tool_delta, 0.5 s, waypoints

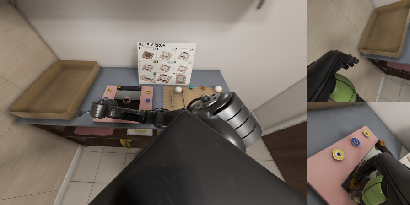R -271 574 326, 0 100 0, -22 0 98, 19, tips 15 28 124, 23 63 125, 6 60 124, -10 43 56, -22 42 51. L -487 169 41, 0 100 0, 70 0 -72, 96, tips 15 12 123, 21 -106 124, 4 -106 125, -13 -107 122, -28 -104 102. Base. Head -44 55. Camera 619, 0 82 57, 100 0 0

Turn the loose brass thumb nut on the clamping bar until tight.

R500500500500500500504t500498500i500504500m500504500r500500500l501499501 L500500500 B500500500 E501500
